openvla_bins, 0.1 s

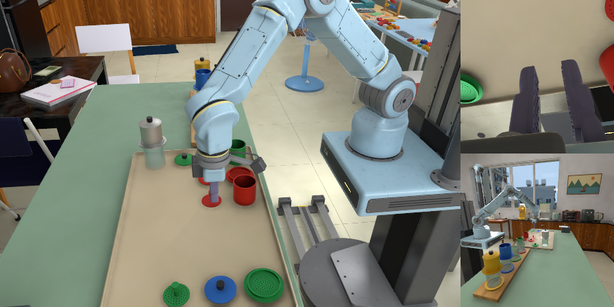R -34 88 778, 0 84 55, -9 -54 83, 19. Base. Camera 1428, 0 -84 -54

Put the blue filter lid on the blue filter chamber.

130 142 115 128 128 128 69 128 128 128
